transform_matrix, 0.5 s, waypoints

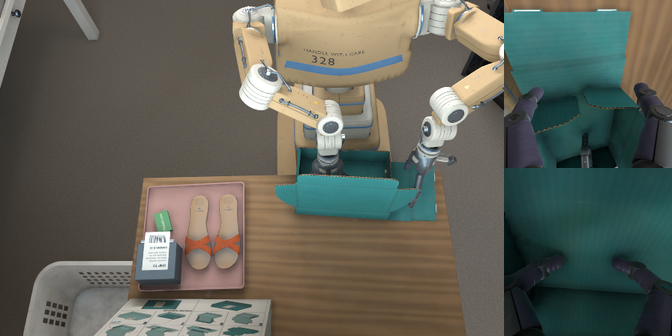R 451 -60 750, 26 0 -97, 1 100 0, 58, tips 0 -37 136, 0 38 137. L 461 179 808, 25 -17 -95, 96 -6 27, 121, tips 0 70 147, 0 -68 147. Base. Camera 1022 -125 2155, -42 -11 -90, -2 99 -11
right matrix: -0.966 0.006 0.259 0.451 0.006 1.000 -0.001 -0.060 -0.259 0.001 -0.966 0.750; gripper: 0.058; thumb: 0.000 -0.037 0.136; index: 0.000 0.038 0.137
left matrix: 0.103 0.962 0.254 0.461 0.983 -0.060 -0.173 0.179 -0.151 0.267 -0.952 0.808; gripper: 0.121; thumb: 0.000 0.070 0.147; index: 0.000 -0.068 0.147
base: 0.000 0.000 0.000

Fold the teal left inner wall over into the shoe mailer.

right matrix: -0.967 0.006 0.256 0.450 0.006 1.000 -0.002 -0.060 -0.256 -0.001 -0.967 0.743; gripper: 0.065; thumb: 0.000 -0.039 0.138; index: 0.000 0.042 0.139
left matrix: 0.113 0.881 0.459 0.500 0.987 -0.048 -0.151 0.201 -0.111 0.470 -0.875 0.843; gripper: 0.126; thumb: 0.000 0.076 0.146; index: 0.000 -0.074 0.147
